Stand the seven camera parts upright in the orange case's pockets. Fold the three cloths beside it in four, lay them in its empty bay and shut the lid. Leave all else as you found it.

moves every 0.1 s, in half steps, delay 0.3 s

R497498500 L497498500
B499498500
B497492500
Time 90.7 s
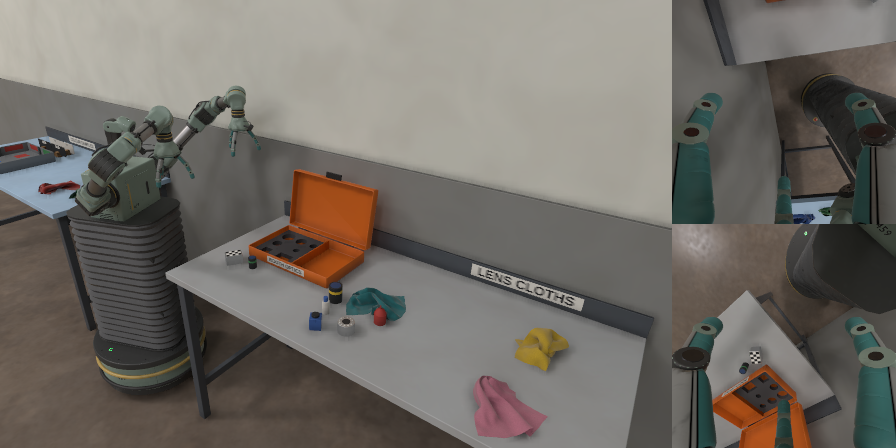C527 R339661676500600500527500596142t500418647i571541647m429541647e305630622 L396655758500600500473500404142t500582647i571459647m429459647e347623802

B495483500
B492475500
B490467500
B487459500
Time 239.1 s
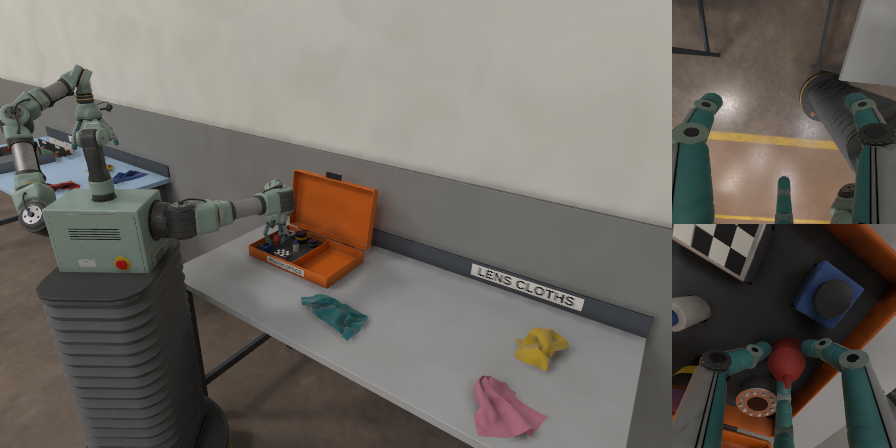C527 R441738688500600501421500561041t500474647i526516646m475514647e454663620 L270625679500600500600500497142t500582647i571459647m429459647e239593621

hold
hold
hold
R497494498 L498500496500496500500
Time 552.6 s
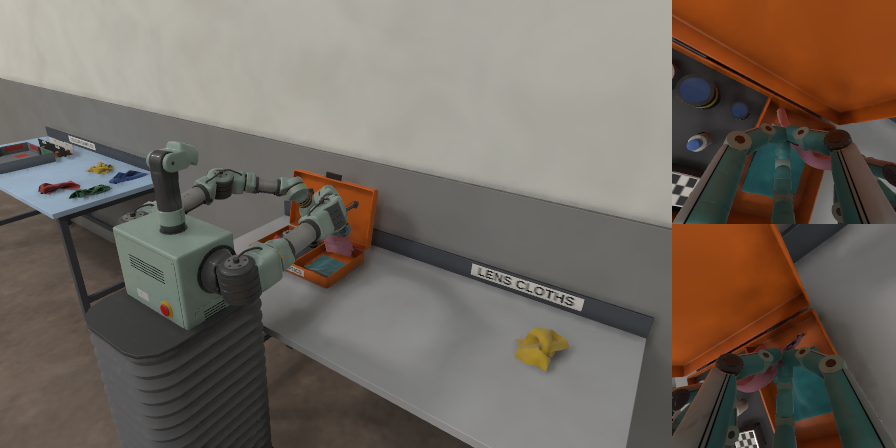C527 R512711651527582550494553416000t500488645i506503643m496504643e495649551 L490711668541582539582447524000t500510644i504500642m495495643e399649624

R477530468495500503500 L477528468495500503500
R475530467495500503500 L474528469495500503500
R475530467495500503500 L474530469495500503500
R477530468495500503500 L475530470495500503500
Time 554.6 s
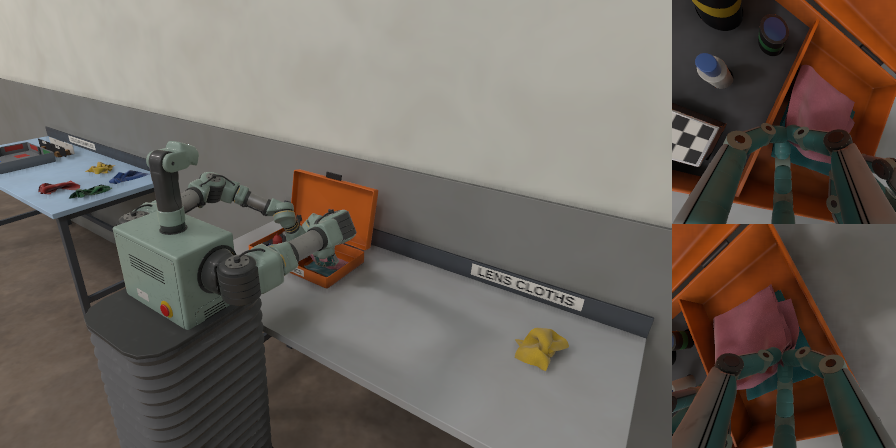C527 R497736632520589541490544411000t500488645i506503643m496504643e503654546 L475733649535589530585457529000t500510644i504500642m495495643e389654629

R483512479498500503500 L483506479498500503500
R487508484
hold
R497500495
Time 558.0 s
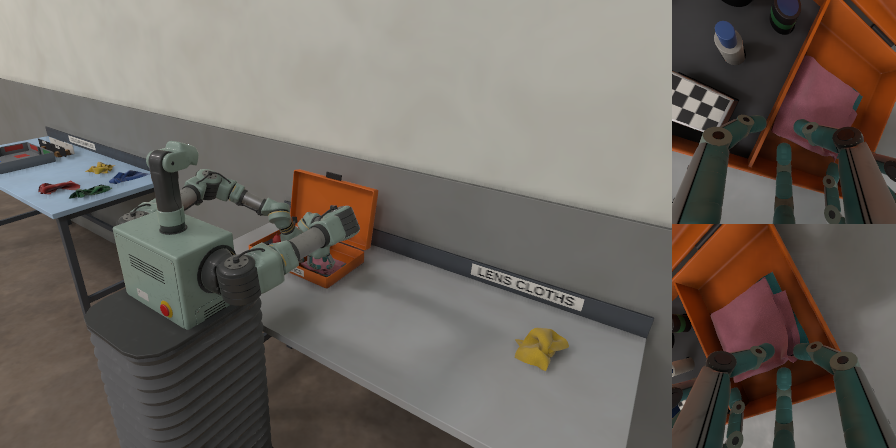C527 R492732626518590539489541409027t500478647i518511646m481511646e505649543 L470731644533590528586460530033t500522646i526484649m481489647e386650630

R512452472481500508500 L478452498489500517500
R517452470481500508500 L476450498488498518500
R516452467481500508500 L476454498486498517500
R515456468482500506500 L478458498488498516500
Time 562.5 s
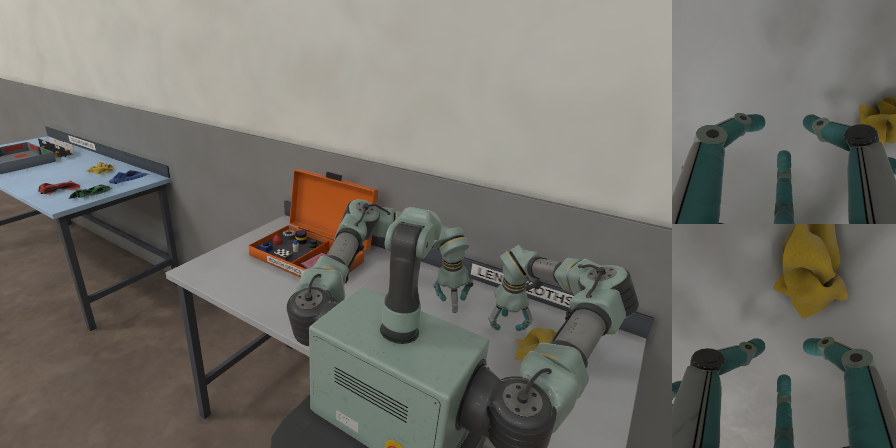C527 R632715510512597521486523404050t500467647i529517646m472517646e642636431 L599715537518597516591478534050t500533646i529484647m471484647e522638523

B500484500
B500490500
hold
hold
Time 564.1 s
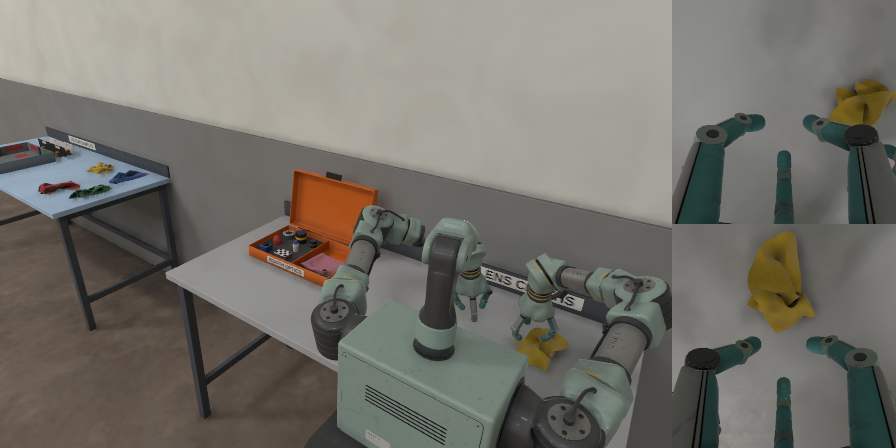C527 R642716503512597520484522404059t500462647i533519647m467519647e650637425 L606715527526596513590471533050t500533646i529484647m471484647e520640519

R503526518495512506500 L441486453481512454500
R504528521495512506500 L441486453482512452500
R505528519495514506500 L441488453481512454500
R505526519495514506500 L441488453481512454500
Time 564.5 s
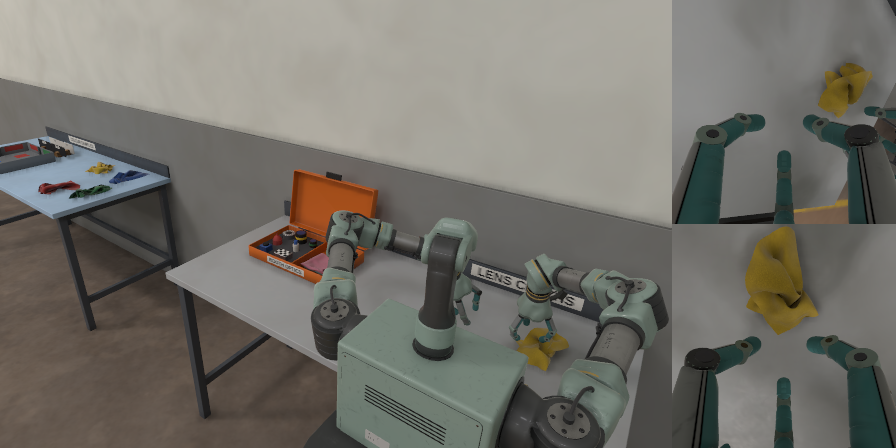C527 R642719505511598518480520404060t500462647i533519647m467519647e648640428 L599713521544590504585457531050t500533646i529484647m471484647e504645522

R505522517495512506500 L441488453481512454500
R503520512496510505500 L443488452482510455500
R503516510498508506500 L448488456484510459500
R502512507499506504500 L456488462486508463500
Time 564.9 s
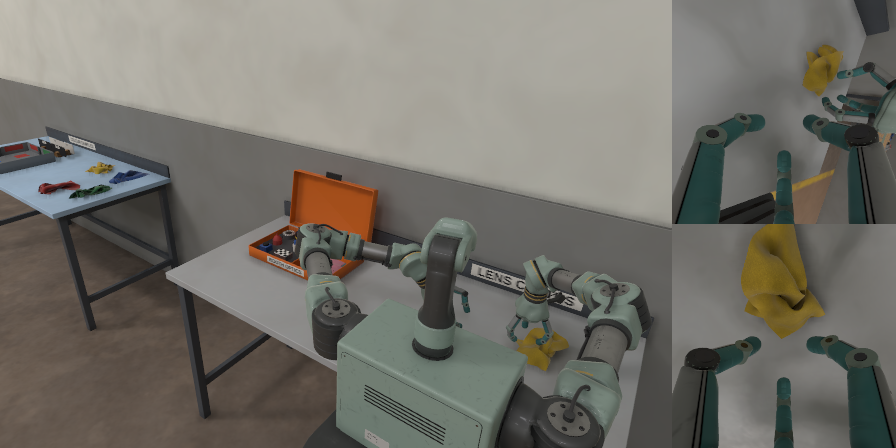C527 R643724509508599514471515405060t500462647i533519647m467519647e644646433 L589711513567573491572438531050t500533646i529484647m471484647e478657520

R502508504 L467490471490506471500
R502504501499504502500 L478492480493504479500
hold
hold
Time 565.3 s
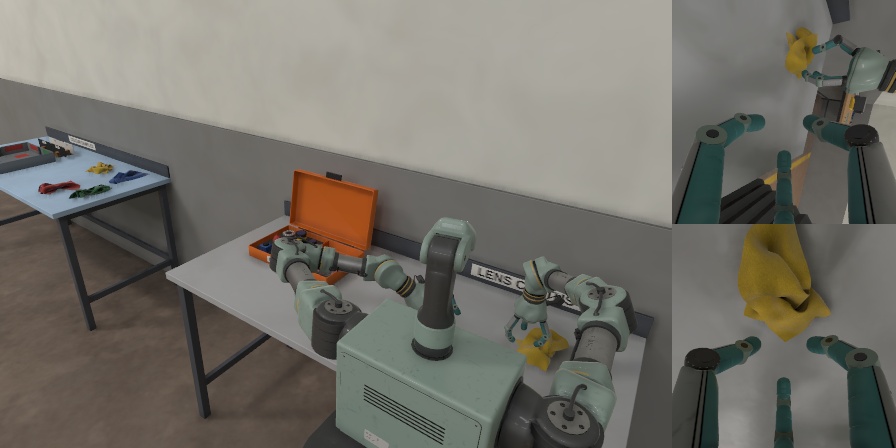C527 R643727511506599512467513407060t500462647i533519647m467519647e641650436 L582709507581556481559427534050t500533646i529484647m471484647e464663515

R500498497
hold
hold
hold
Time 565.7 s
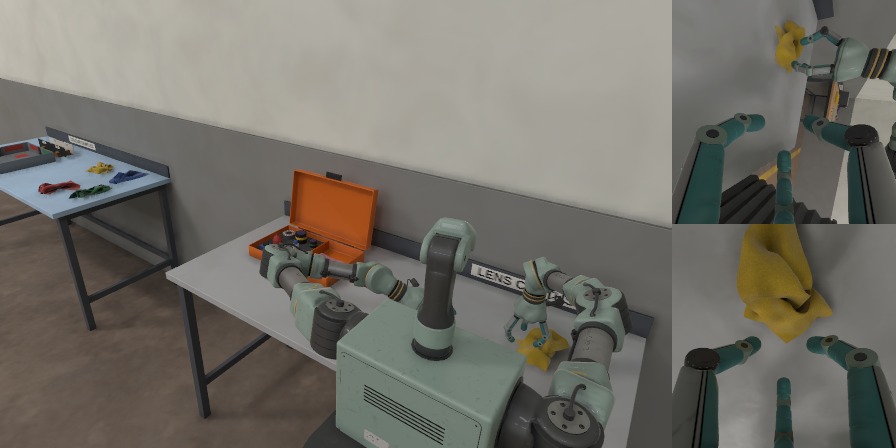C527 R643727512506599511465512407060t500462647i533519647m467519647e640650436 L580709505584550479554423534050t500533646i529484647m471484647e461665513

hold
L501498496
R501496496 L502498494
hold
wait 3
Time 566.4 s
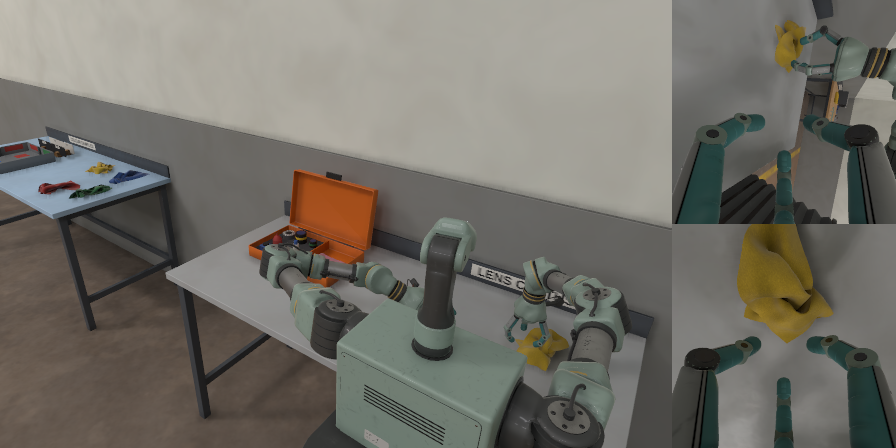C527 R643727512506599511466512407060t500462647i533519647m467519647e640650436 L580709505584550479554423535050t500533646i529484647m471484647e461665513

R501506496499498502500t500503499i497499499m503499499
R502518494496496502500t500507498i493496498m508496498
R502536494492494504500t500503500i498499500m502499500 L501498496
R505548494491494505500t500505499i494496499m506496499
R505554494491494505500t500497501i503501501m497501501 L501498496
R503554493491494505500
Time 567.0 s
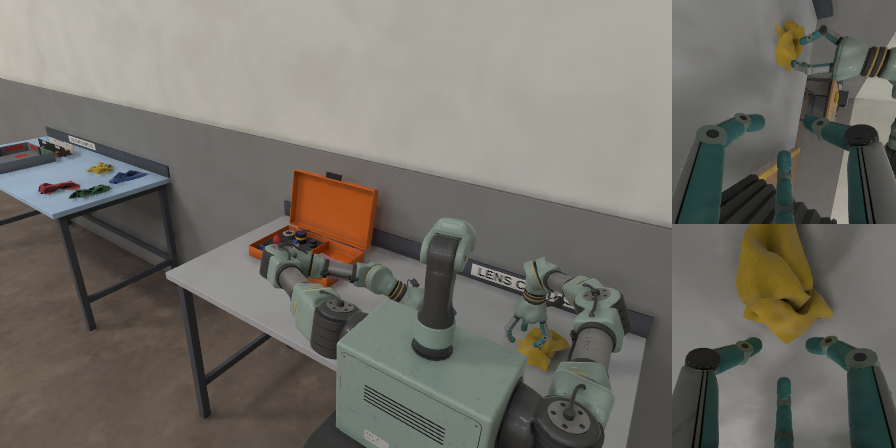C527 R643728512505599510466511407054t500465646i530518646m470518646e640651437 L580709505584550479554423534050t500533646i529484647m471484647e461665513

R503548493
R501542493
R501534496
R499528494
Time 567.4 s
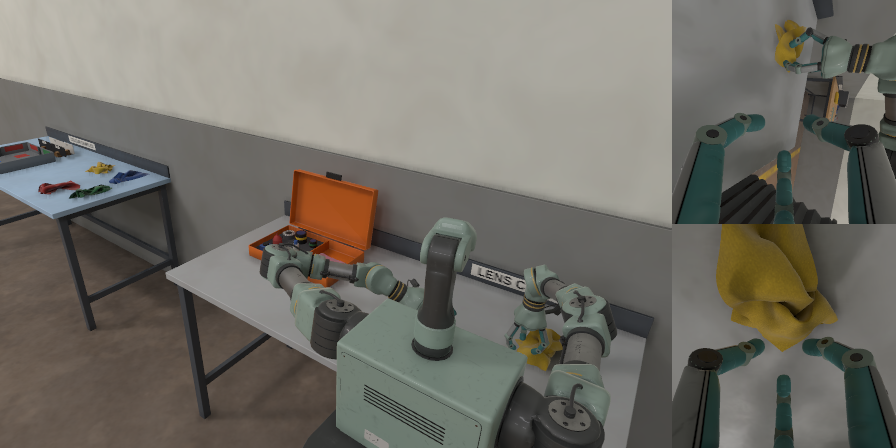C527 R644738511502600504469505405053t500465646i530517646m470517646e634661441 L580709505584550479554423535050t500533646i529484647m471484647e461665514

R499522494
R499518494
hold
hold
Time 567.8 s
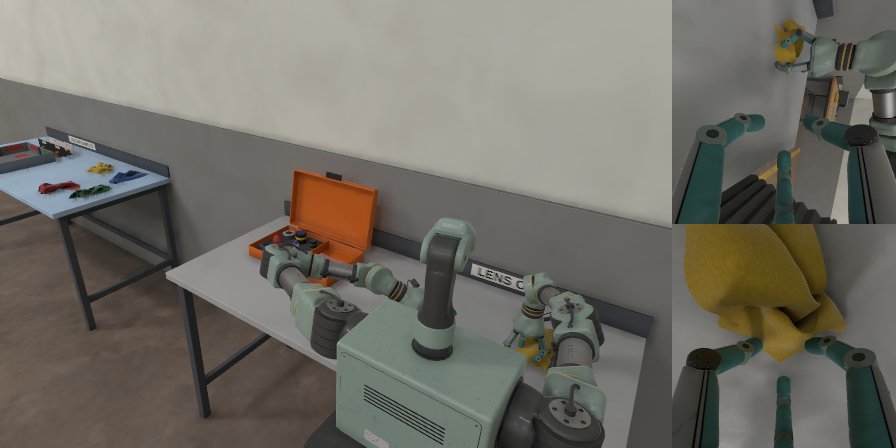C527 R644743511501600503470503405055t500464647i531517646m469517646e632664442 L580709505584550479554423535050t500533646i529484647m471484647e461665514

R498502493
Rm500501501
Ri500501501
hold
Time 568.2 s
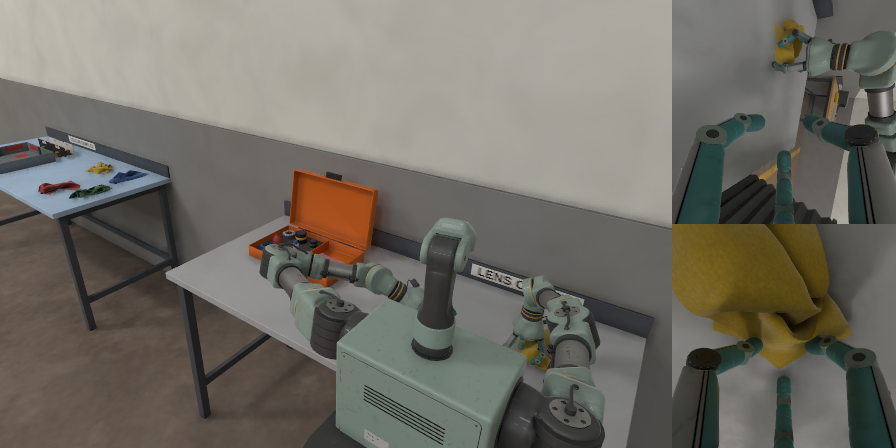C527 R645745511501600503470504405055t500464647i531517646m469517646e631666442 L580709505584550479554423534050t500533646i529484647m471484647e461665514

Rt500502500i498500501m501500501
Rt500506499i494497499m507497499
Rt500511497i487493496m513493496
Rt500513496i485491494m517491494
Rt500507498i491495497m510494497
Rt500502500i498499500m502499500
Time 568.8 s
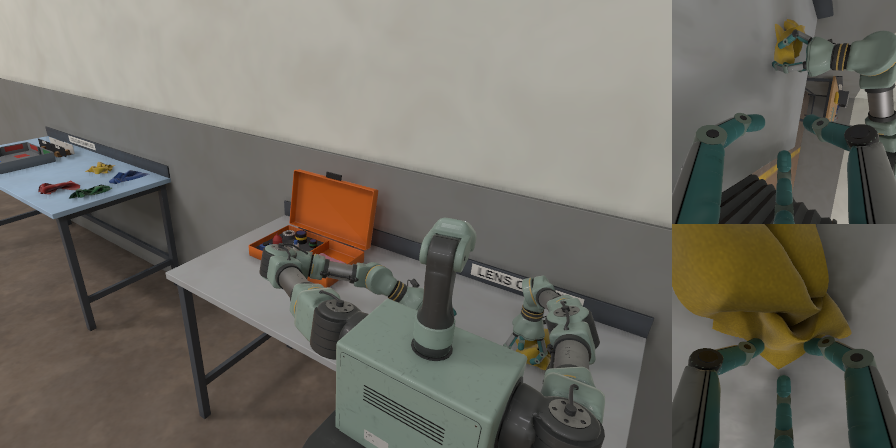C527 R645745511501600503470503405044t500470646i526515645m474515646e631667442 L580709505584550479554423535050t500533646i529484647m471484647e462665514

Rt500499502i503501503m497501502
Rt500498502i504502503m496502503
hold
Rt500497501i504502502m496502502
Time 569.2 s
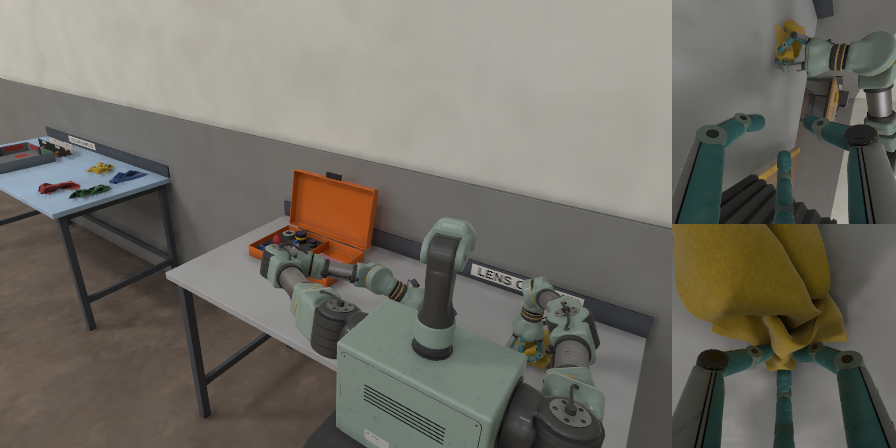C527 R645746511501600503470504405026t500477644i517510643m484510643e631667442 L580709505584550479554423535050t500533646i529484647m471484647e462665514

Rt500495501i506504502m494504501
Rt500494501i507504502m492505502
R499500494t500495501i507504502
Ri507504502m494504502
Rm494503501
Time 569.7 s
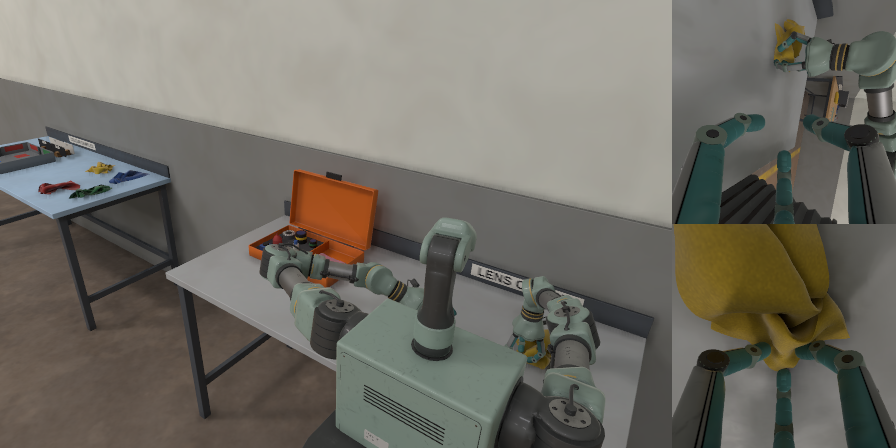C527 R645745511501600503470504405035t500473646i521512645m478512645e631666442 L580709505584550479554423534050t500533646i529484647m471484647e461665514

Ri506504501m494503501
Ri505503501
Rm496502501
Rt500503500i498499500m502499500
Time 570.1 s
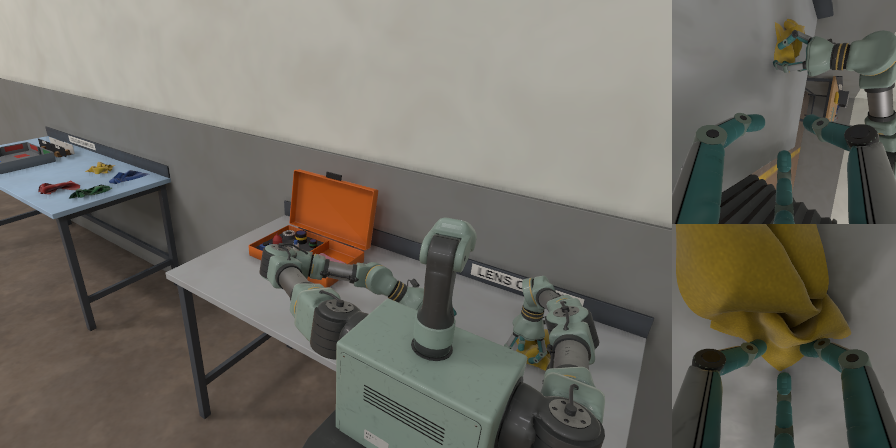C527 R645745511502600503470504405044t500469647i526515646m475515646e630667442 L580709505584550479554423534050t500533646i529484647m471484647e462665514

Rt500509498i489494497m511494497
Rt500514495i482490493m518490493
Rt500514495i482490493m518489493
Rt500507498i491495497m509495497
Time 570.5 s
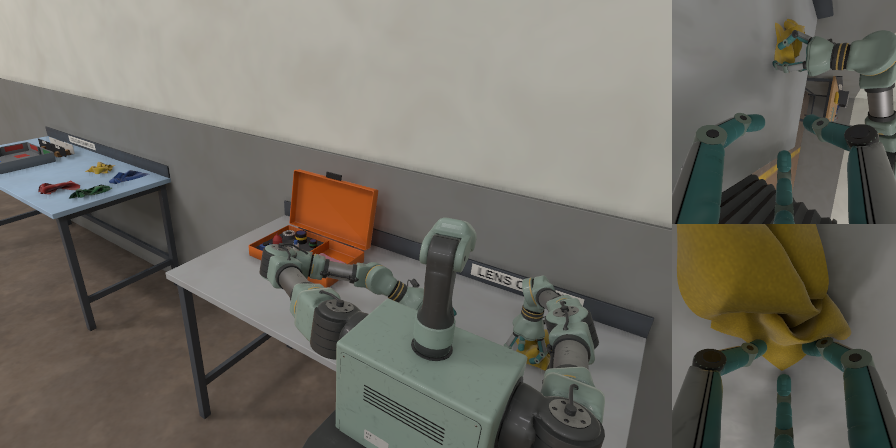C527 R645745511501600503470503405042t500472646i526515646m474515646e630667442 L580709505584550479554423534050t500533646i529484647m471484647e462665514

Rt500501501i500500502m500500502
Rt500498503i504502504m496502504
Rt500497503i505503504m495503504
Rm496502502
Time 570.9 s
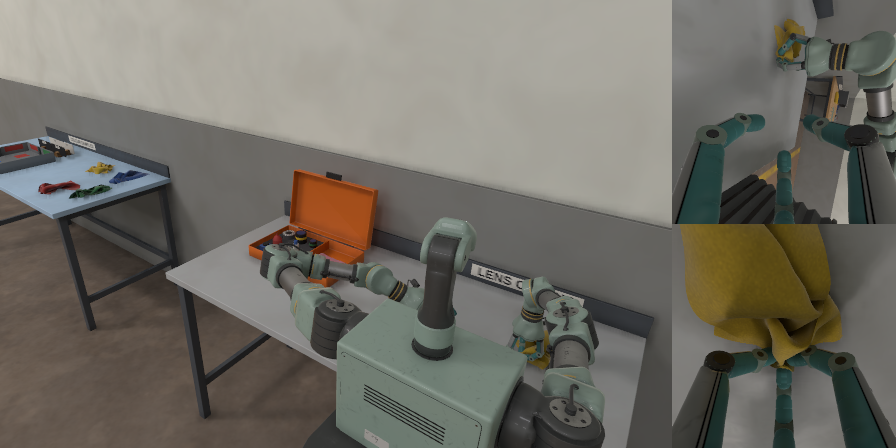C527 R645746511501600503470503405012t500484643i511506641m489506641e630667442 L580709505584550479554423535050t500533646i529484647m471484647e461665514

R501498493t500495501i506503502m494503502
Rt500492501i508504502m492504502
Rt500492501i508505502m492504502
Ri508505502m493505502
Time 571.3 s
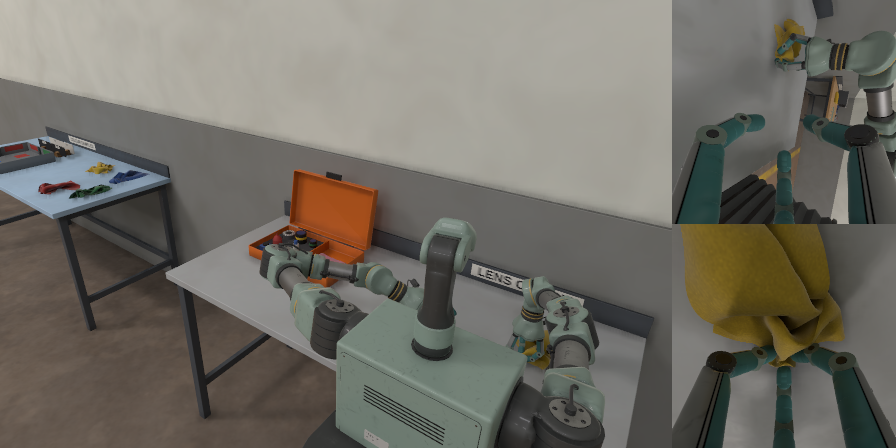C527 R645746511501600503470504405019t500482645i515509644m485509645e631667442 L580709505584550479554423534050t500533646i529484647m471484647e461665514

Ri507504502m493504502
Ri504502501m497502501
Rt500504499i496498499m504498499
Rt500509497i489493496m512493496
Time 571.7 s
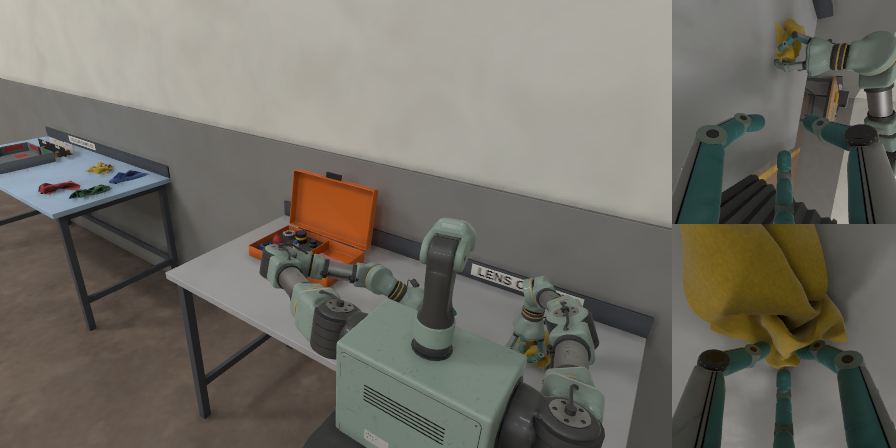C527 R645745511501600503470504405035t500473646i522513645m479512646e631667442 L580709505584550479554423534050t500533646i529484647m471484647e461665514

Rt500514494i482490492m518490491
R499500494t500510496i487493494m513492494
Rt500509497i489494495m511494495
hold
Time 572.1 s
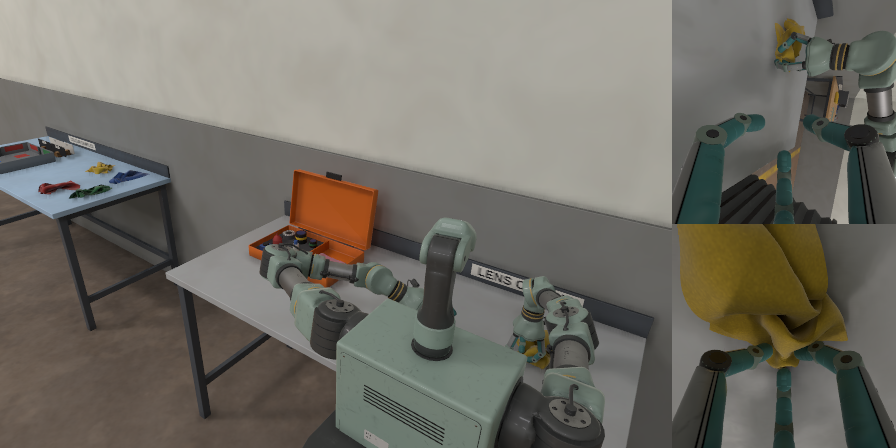C527 R645746511501600503470503405016t500481643i513507642m488507642e630667442 L580709505584550479554423535050t500533646i529484647m471484647e462665514

Rt500505499i494497498m506497498
Rt500506498i492496497m507496497
R501498493m508496497
Rt500507498i490496496m509496496
Rt500508497i490495495m510495495
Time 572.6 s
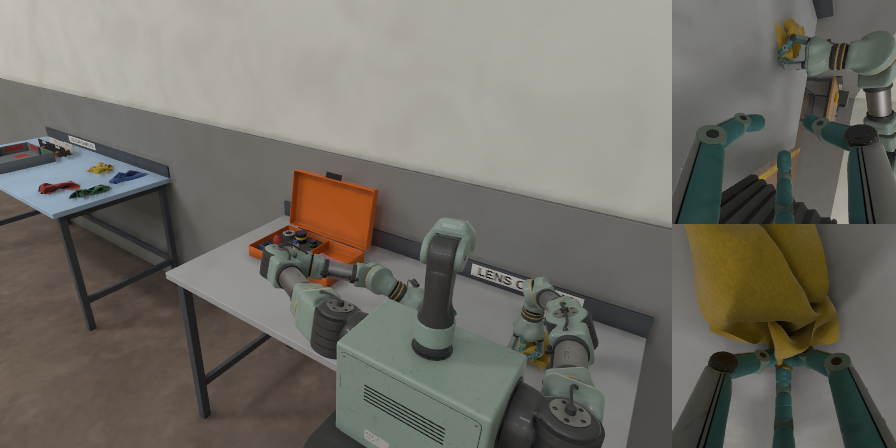C527 R645746511501600503470504405004t500487642i508504641m493503641e630667442 L580709505584550479554423534050t500533646i529484647m471484647e461665514

Rt500509496i489495494
Rt500509496i488495494m511494494
R502500494
Rt500509496
Rt500510495i488494493m512494493
hold
Ri487494493
hold
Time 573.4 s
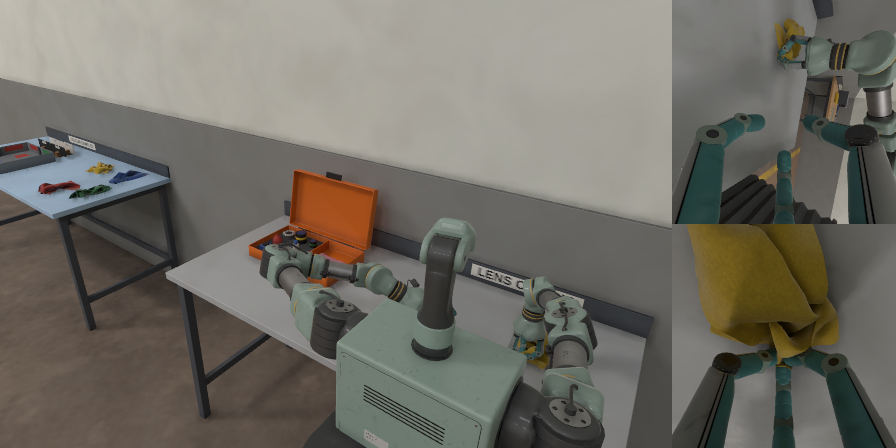C527 R646746512501600503470504405003t500488644i508503642m493503642e630668443 L580709505584550479554423534050t500533646i529484647m471484647e462665514

hold
hold
R501500493
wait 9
R501492493
R499482492
R499472492503500500500
R497464490504500498500t500511495
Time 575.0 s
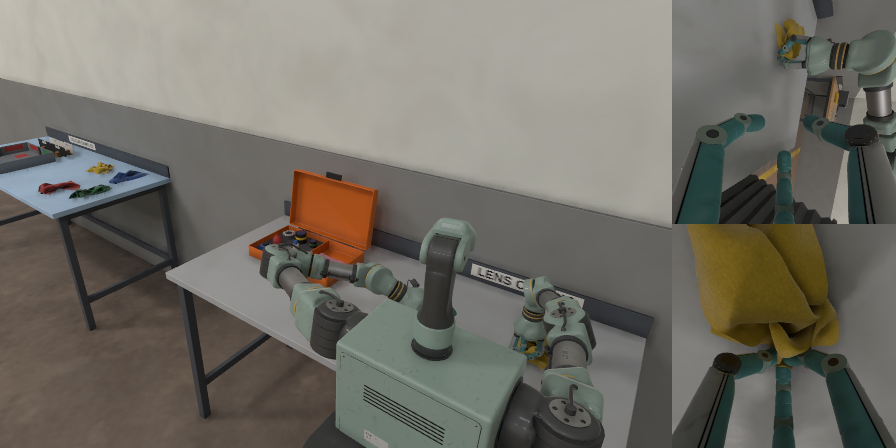C527 R646746512501600503470504405003t500488644i508503642m493503642e629668443 L580709505584550479554423534050t500533646i529484647m471484647e462665514

R497460490
R496458489504500498500m513493492
R495458491i486493492
R495458491t500511494
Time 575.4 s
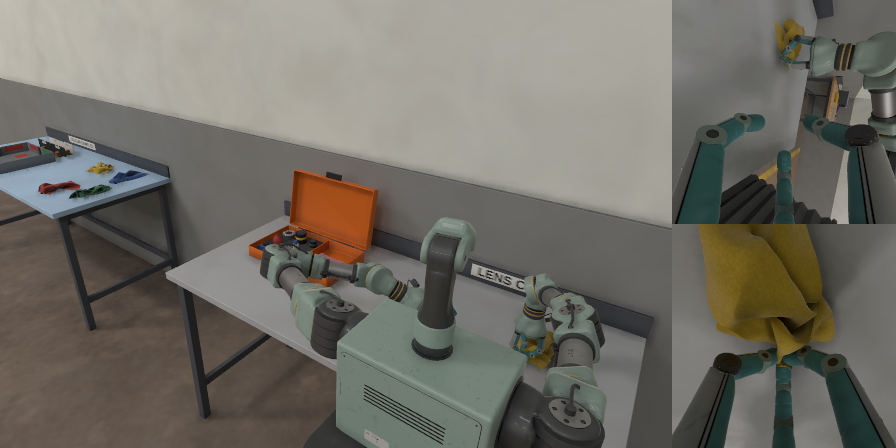C527 R646742511502600505470505405002t500489644i508503643m493503643e634663441 L580709505584550479554423535050t500533646i529484647m471484647e461665514

R493452489503500500500
R490446487
R487436484
R483430483
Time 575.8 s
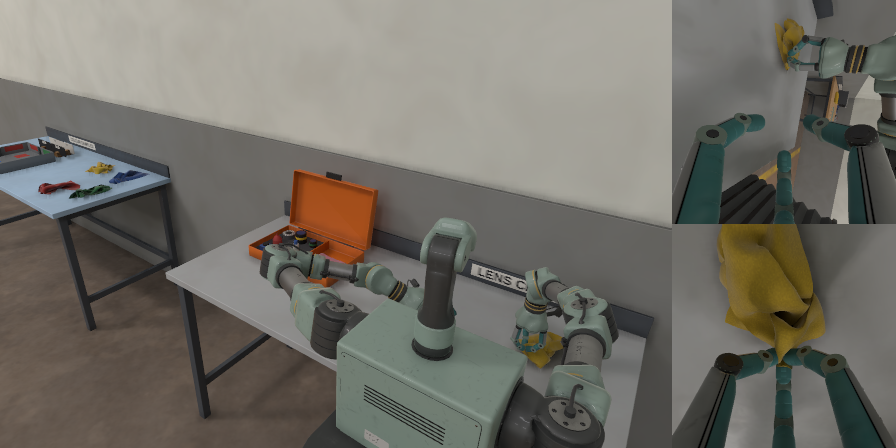C527 R645735510503600506470506405002t500489644i508503643m493503643e638657439 L580709505584550479554423534050t500533646i529484647m471484647e461665514

R481426482
R478424483
R477424481
R478422483
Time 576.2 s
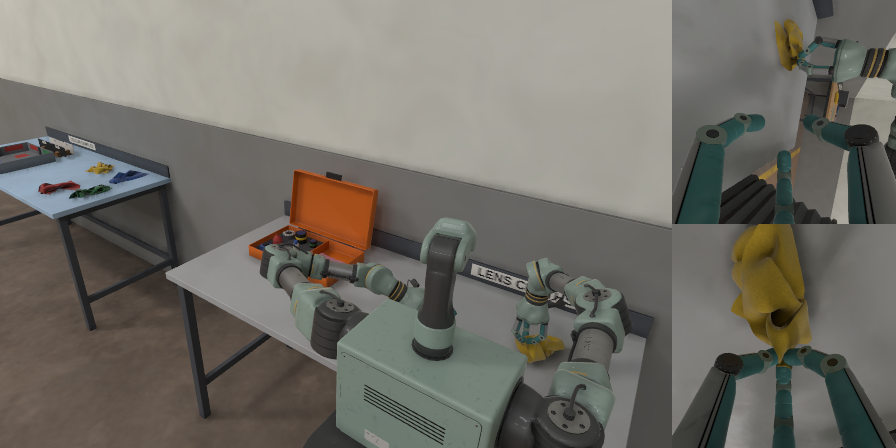C527 R643727509503600507470507405002t500489644i508503643m493503643e640651436 L580709505584550479554423534050t500533646i529484647m471484647e461665513

R478422480
R478422480
R478424480
R478424480
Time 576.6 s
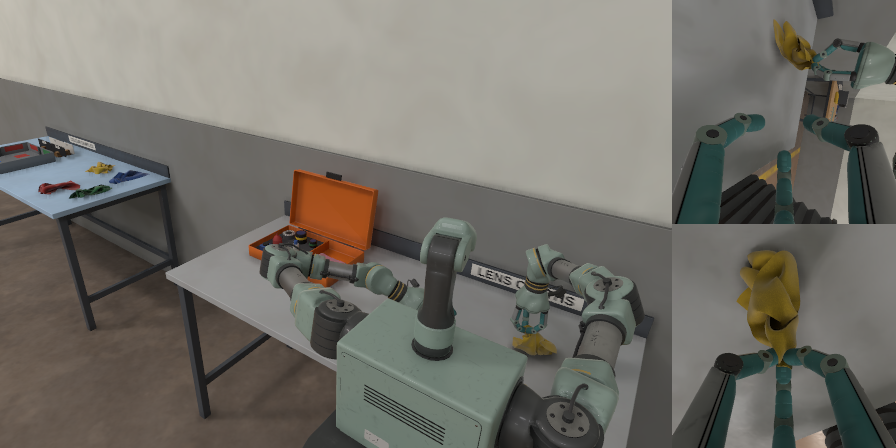C527 R639714507503600507470507405002t500489644i508503643m493503643e643640433 L580709505584550479554423535050t500533646i529484647m471484647e461665513

R477424481
R475424480500498500500
R473426479500496500500
R473426479497494500500
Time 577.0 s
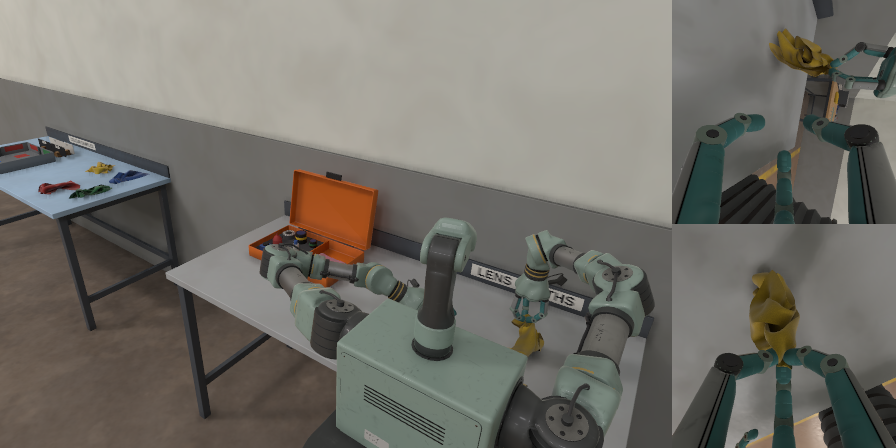C527 R636702504503600507470507405002t500489644i508503643m493503643e643632430 L580709505584550479554423535050t500533646i529484647m471484647e461665514

R473428476497494500500
R473428476497492500500
R470428476500492500500
R469428475500492500500
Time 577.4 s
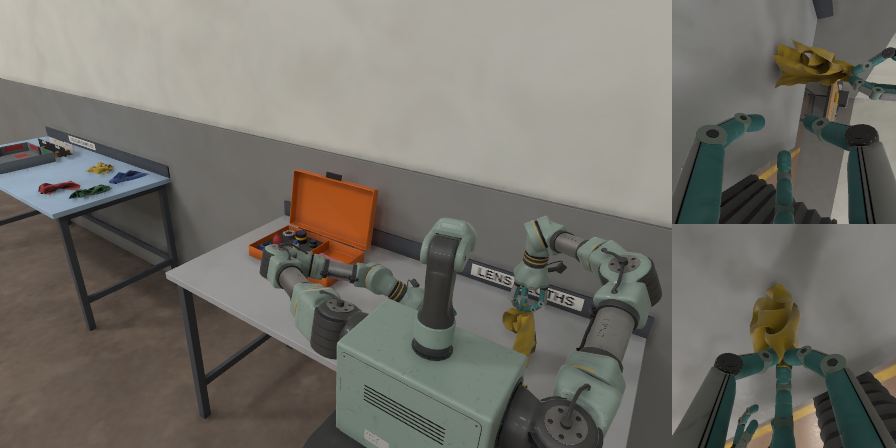C527 R632691501503600506472507404002t500489644i508503643m493503643e642624428 L580709505584550479554423535050t500533646i529484647m471484647e461665514

R469428475500492500500
R468430472499492502500
R470428473499492502500
R470430473497492500500
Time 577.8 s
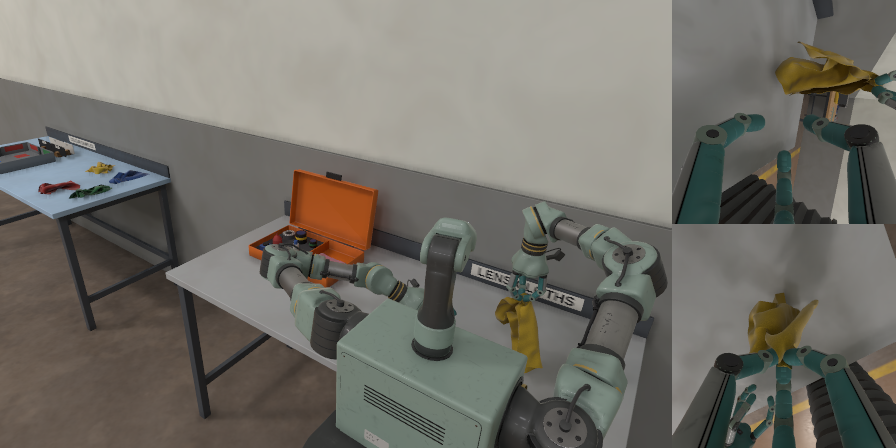C527 R628682499503600506476507403002t500489644i508503643m493503643e641618426 L580709505584550479554423535050t500533646i529484647m471484647e461665514

R469430475498492499500
R467430474498492499500
R467430474
R470432473500494500500
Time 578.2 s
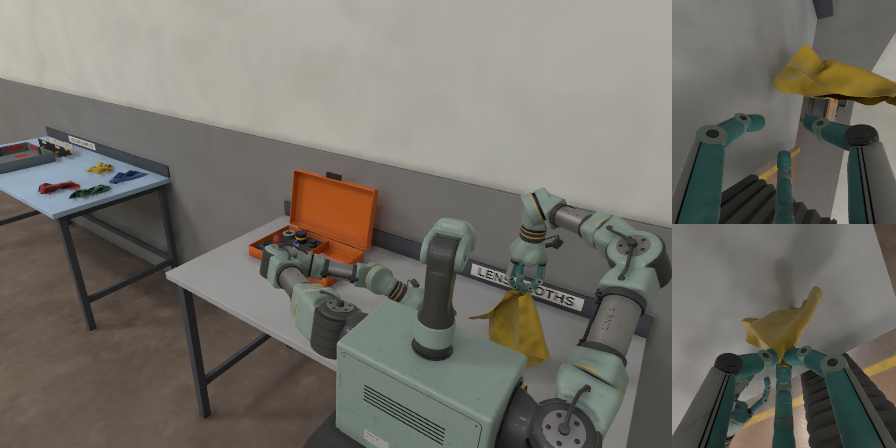C527 R623670495502600505481506402002t500489644i508503643m494503643e638610422 L580709505584550479554423535050t500533646i529484647m471484647e461665514

R475442477500494500500
R481454482
R489472488499496502500
hold
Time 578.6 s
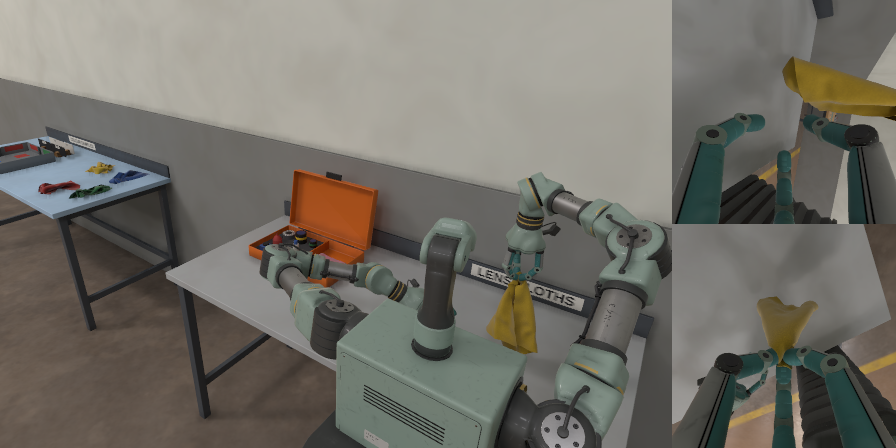C527 R618661492502600505484506402002t500489644i508503643m494503643e636605420 L580709505584550479554423535050t500533646i529484647m471484647e461665514

hold
R499496494500500500500
hold
hold
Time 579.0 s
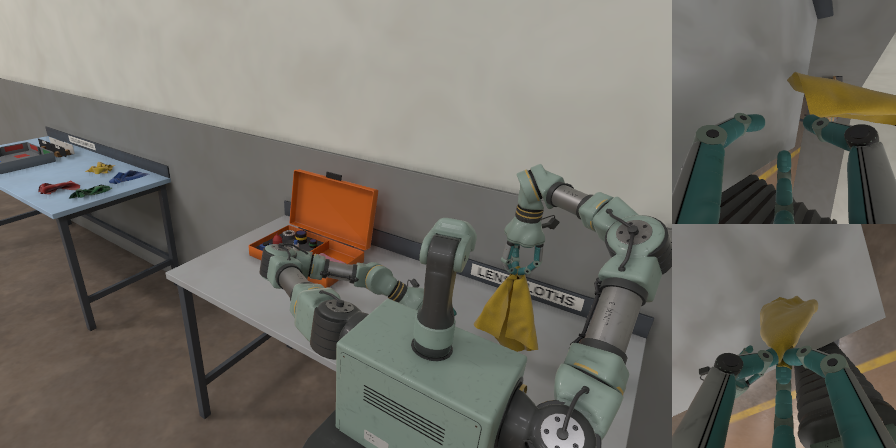C527 R616656490502600505486505401002t500489644i508503643m494503643e634602419 L580709505584550479554423535050t500533646i529484647m471484647e462665514

hold
hold
hold
hold
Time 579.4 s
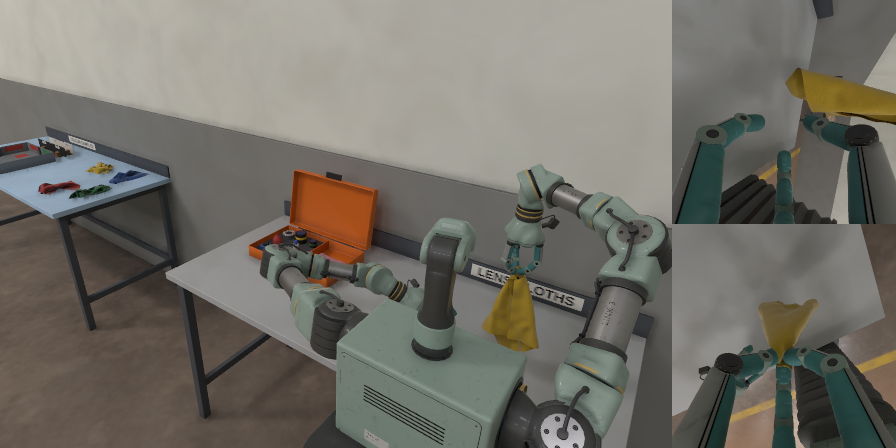C527 R616656490502600505486505401002t500489644i508503643m494503643e634602419 L580709505584550479554423534050t500533646i529484647m471484647e462665514

hold
hold
hold
hold
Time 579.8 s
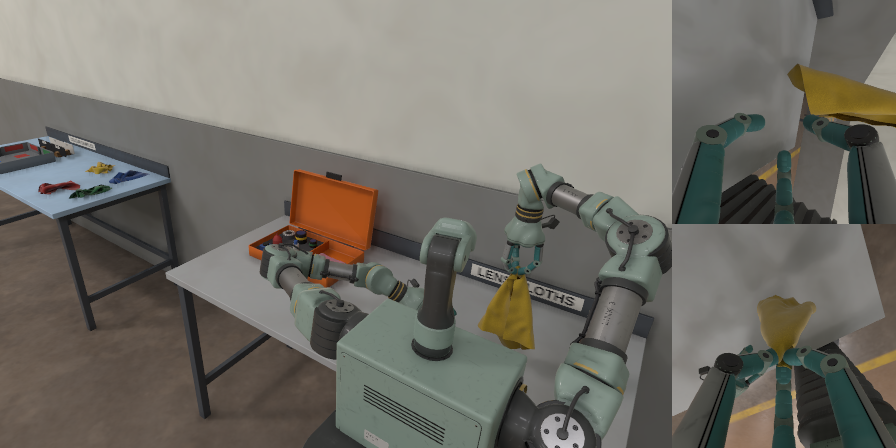C527 R616656490502600505486505401002t500489644i508503643m494503643e634602419 L580709505584550479554423535050t500533646i529484647m471484647e462665514

hold
hold
hold
hold
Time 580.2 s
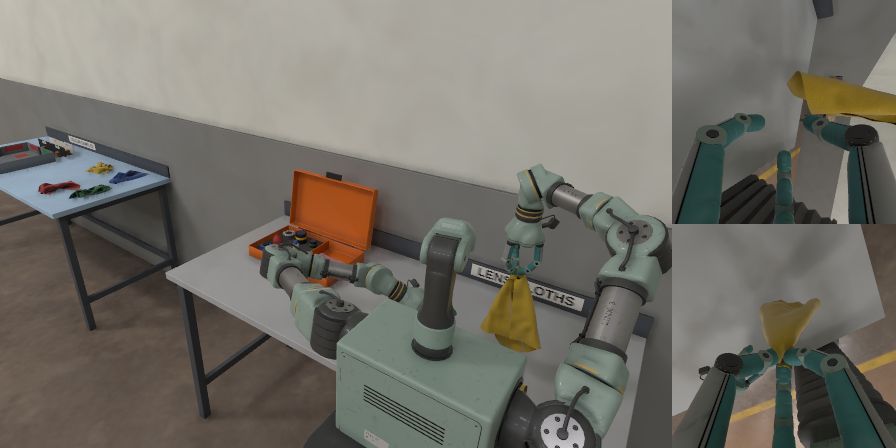C527 R616656490502600505486505401002t500489644i508503643m494503643e634602419 L580709505584550479554423535050t500533646i529484647m471484647e462665514

hold
hold
hold
hold
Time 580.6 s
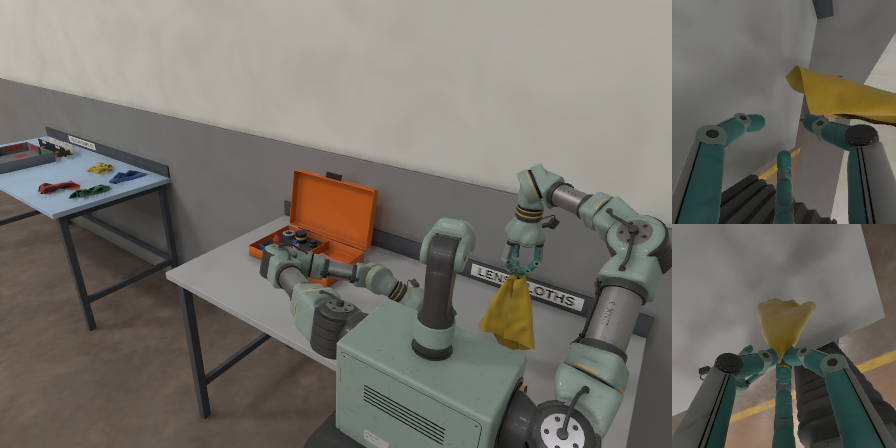C527 R616656490502600505486505401002t500489644i508503643m494503643e634602419 L580709505584550479554423535050t500533646i529484647m471484647e462665514

hold
hold
hold
hold
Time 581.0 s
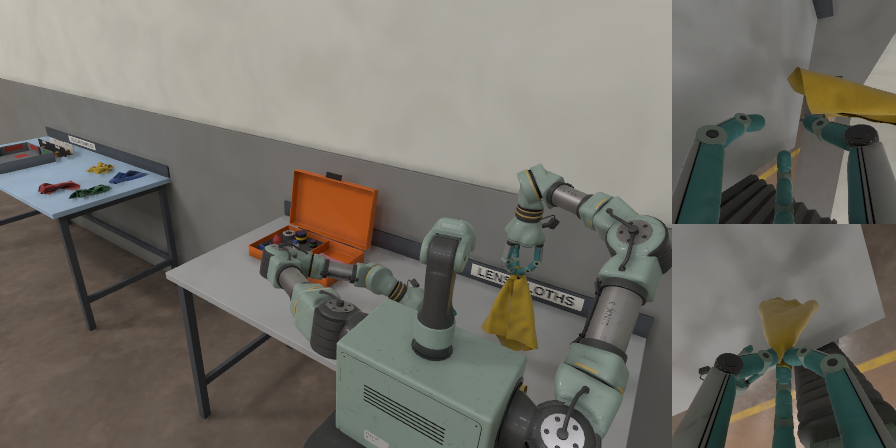C527 R616656490502600505486505401002t500489644i508503643m494503643e634602419 L580709505584550479554423535050t500533646i529484647m471484647e462665514

hold
hold
hold
hold
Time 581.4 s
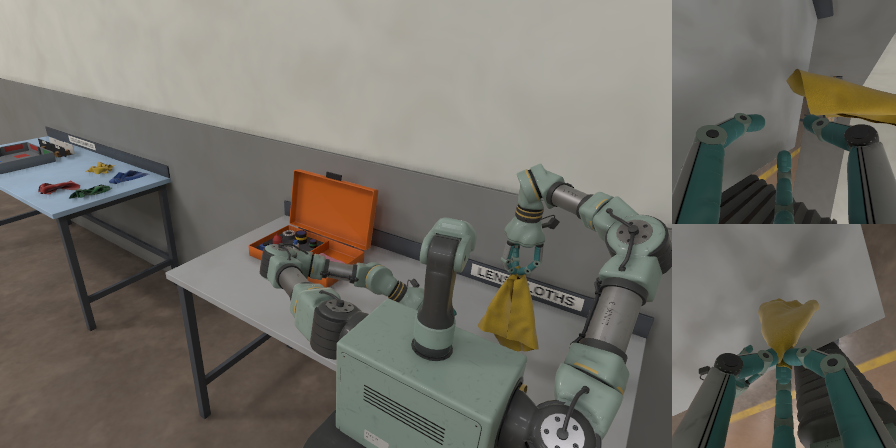C527 R616656490502600505486505401002t500489644i508503643m494503643e634602419 L580709505584550479554423535050t500533646i529484647m471484647e462665514

hold
hold
hold
hold
